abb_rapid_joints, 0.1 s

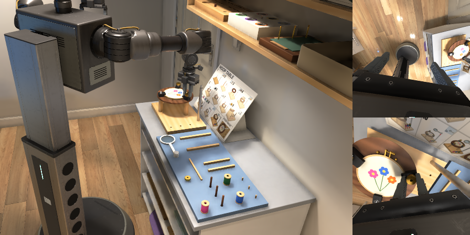R joints 86 29 -106 76 -72 0 142, 588 -276 159, 1 0 -100, -7 -100 0, 24. L joints 143 31 -117 122 -69 39 -158, 421 222 499, 0 0 -100, 42 -91 0, 110. Torso joints 845. Base. Camera -809 -1058 930, 74 45 -50, 54 -84 5
T_ROB_R: MoveAbsJ [85.9,28.9,-105.9,76.3,-71.7,0.3,141.9], vmax, fine, tool0;
T_ROB_R: g_MoveTo 24.4;
T_ROB_L: MoveAbsJ [143.1,31.2,-116.9,121.9,-68.9,39.2,-157.6], vmax, fine, tool0;
T_ROB_L: g_MoveTo 110.0;
Set_torso [844.8];
Set_base [0.0,0.0,0.0];

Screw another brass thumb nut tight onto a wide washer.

T_ROB_R: MoveAbsJ [85.9,29.0,-106.0,76.4,-71.6,0.3,141.4], vmax, fine, tool0;
T_ROB_R: g_MoveTo 34.4;
T_ROB_L: MoveAbsJ [143.1,31.1,-116.8,122.0,-68.8,39.2,-157.5], vmax, fine, tool0;
Set_base [0.0,-0.1,0.0];
